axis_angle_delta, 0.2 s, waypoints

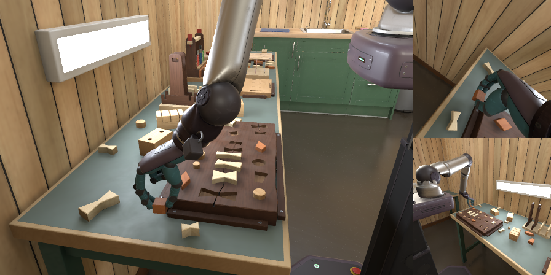R 539 312 57, 0 0 -100, 100 6 0, 22, tips 15 29 124, 24 66 125, 6 66 125, -10 42 56, -22 42 51. Base. Camera 354 763 429, 18 -88 -43, -98 -19 -1

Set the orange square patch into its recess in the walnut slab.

position: -2.0 -5.5 3.0; rotation: 0.00 0.01 -1.00 10.9; gripper: 0.8; thumb: 0.1 1.0 -0.2; index: 0.0 -0.5 -0.2; middle: 0.0 -0.4 -0.1; ring: 0.1 0.2 -0.1; little: 0.1 -0.1 0.1
base: -0.1 0.0 0.0
